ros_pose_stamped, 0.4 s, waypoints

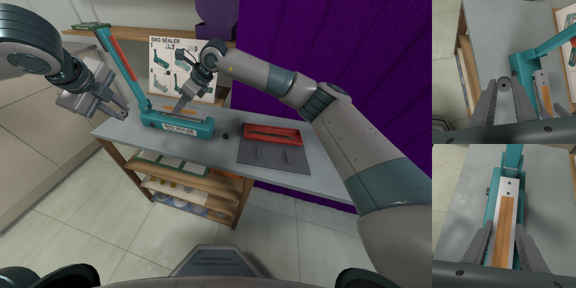R 645 162 109, 17 58 -80, 96 -29 0, 41. L 528 317 169, 52 9 -85, 83 -31 47, 26. Base. Camera 135 3 447, 68 1 -74, 1 -100 0
right_pose: {position: {x: 0.6450, y: 0.1623, z: 0.1091}, orientation: {x: -0.760, y: -0.567, z: -0.256, w: 0.190}}
right_gripper: {position: 0.0414}
left_pose: {position: {x: 0.5283, y: 0.3170, z: 0.1690}, orientation: {x: 0.770, y: 0.576, z: 0.245, w: 0.123}}
left_gripper: {position: 0.0257}
base: {forward: 0.0000, left: 0.0000, turn_left: 0.000}

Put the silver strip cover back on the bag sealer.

right_pose: {position: {x: 0.6450, y: 0.1623, z: 0.0991}, orientation: {x: -0.761, y: -0.567, z: -0.253, w: 0.190}}
right_gripper: {position: 0.0012}
left_pose: {position: {x: 0.5285, y: 0.3168, z: 0.1691}, orientation: {x: 0.770, y: 0.577, z: 0.244, w: 0.123}}
left_gripper: {position: 0.0000}
base: {forward: 0.0002, left: 0.0003, turn_left: 0.001}
